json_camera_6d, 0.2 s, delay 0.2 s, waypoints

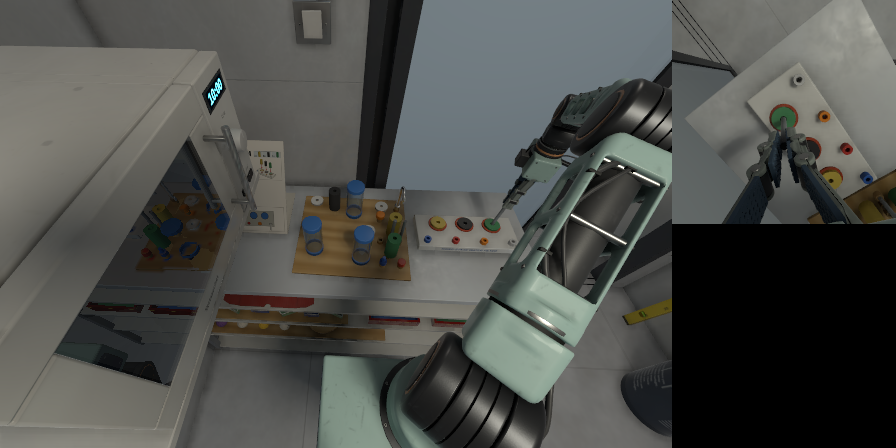R 515 -68 815, -1 61 79, -40 72 -56, 8. Base. Camera 760, 0 -61 -79
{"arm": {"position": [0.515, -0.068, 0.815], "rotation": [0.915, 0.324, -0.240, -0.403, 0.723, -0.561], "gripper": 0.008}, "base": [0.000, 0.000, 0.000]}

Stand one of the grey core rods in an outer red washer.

{"arm": {"position": [0.515, -0.061, 0.824], "rotation": [0.915, 0.326, -0.239, -0.404, 0.723, -0.561], "gripper": 0.000}, "base": [0.000, 0.000, -0.001]}
